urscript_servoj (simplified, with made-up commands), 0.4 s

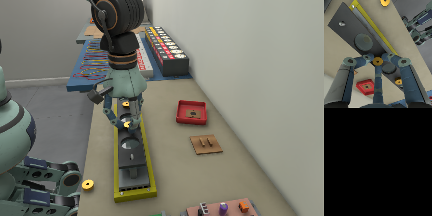R joints 48 18 113 11 42 -148, 279 -325 102, 0 -1 -100, -4 100 -1, 22, tips 0 -19 147, 16 9 148, -16 10 147. Torso joints 197. Base. Camera 142 -744 414, 41 75 -52, 88 -47 1
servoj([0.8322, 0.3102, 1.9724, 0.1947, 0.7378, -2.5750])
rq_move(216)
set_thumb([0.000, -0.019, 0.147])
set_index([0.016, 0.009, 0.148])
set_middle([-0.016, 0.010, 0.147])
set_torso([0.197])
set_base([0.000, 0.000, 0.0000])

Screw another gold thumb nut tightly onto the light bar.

servoj([0.8340, 0.3110, 1.9747, 0.2010, 0.7350, -1.6310])
rq_move(249)
set_thumb([0.000, -0.003, 0.139])
set_index([-0.004, -0.001, 0.136])
set_middle([0.002, -0.002, 0.135])
